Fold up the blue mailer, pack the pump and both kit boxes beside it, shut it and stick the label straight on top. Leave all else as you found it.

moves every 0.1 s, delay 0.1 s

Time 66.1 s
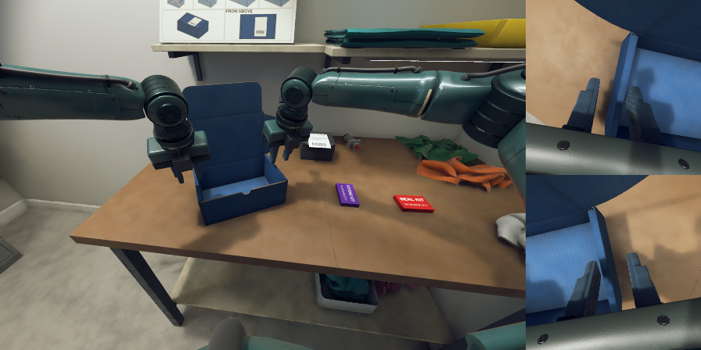C536 R512572369488594532593500535030e583518311 L454572349488594532594500535030e402507284 E491536

R544490491497527502540e527494484 L472482464505500495500
R547501490497529502540 L469489461506500494500
R549507490497530502540 L468493460506499494500
R549509490497530502533 L470495461506499494500
R549511489497529502500 L482497476
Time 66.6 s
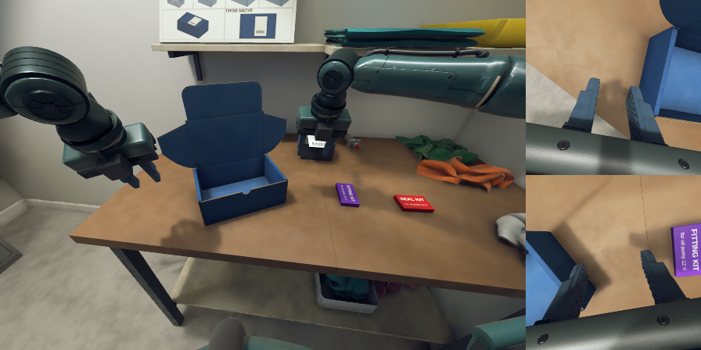C536 R534565366499595531600504492058e597515303 L440561332496591541593488535030e380509261 E491536

R549512489497529502500e524504482
R549512490497530502500 L501501500
R548512489496530502500 L500501500500500500500
R548512489496530501500
R548513489497529501500
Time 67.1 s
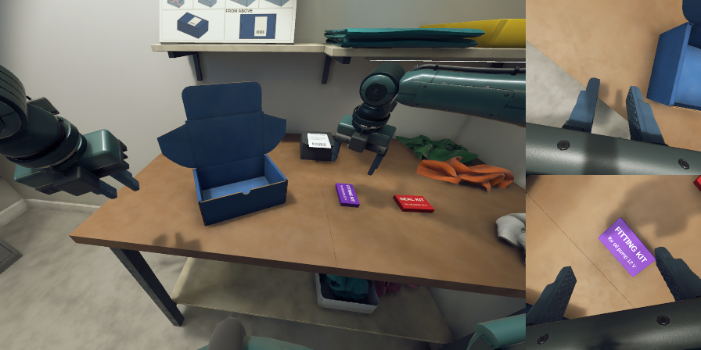C536 R561571360510597523579506440086e610520293 L433560323500589545592483535030e374513252 E491536

R547513489497529502500
R547513489497530502500
R547513489497530501500e514509483
R547513489497529502500e513508483
R547512488497529502500
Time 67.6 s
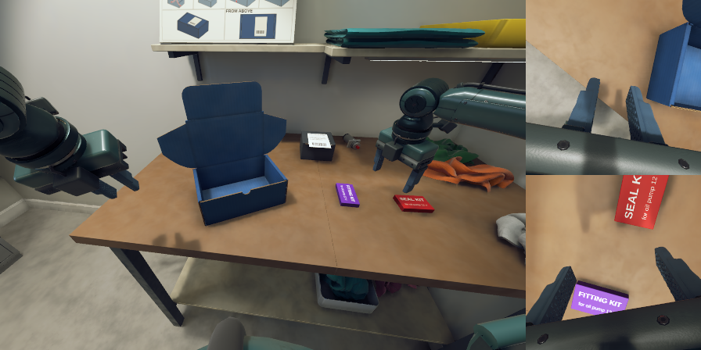C536 R590579353515599508529503404086e620526283 L433560323500589545592482535030e374513252 E491536

R543512489497527501500
R527508493498517501500
hold
hold
hold
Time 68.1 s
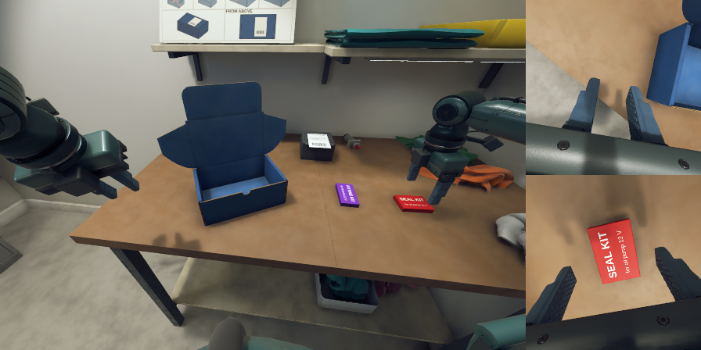C536 R607584348513599499491500400086e624530277 L433560323500589545592482535030e374513252 E491536

hold
hold
hold
R500499500 L499499500
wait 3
R501514500500501499496
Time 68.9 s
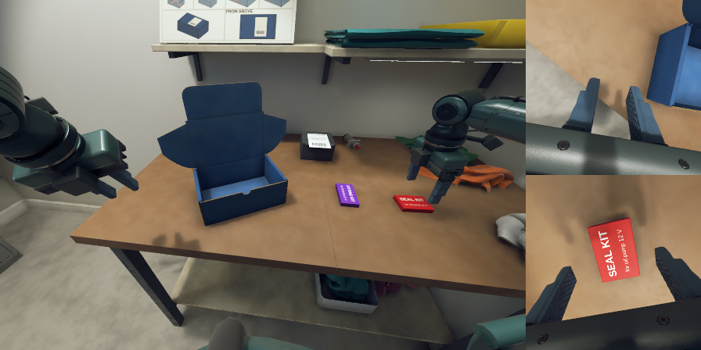C536 R607584348513599499492500400086e624530278 L433560323500589545592482535030e374513252 E491536

R502527499
R501528498500500500496
R500520499
R500513500500500500496
R500509500
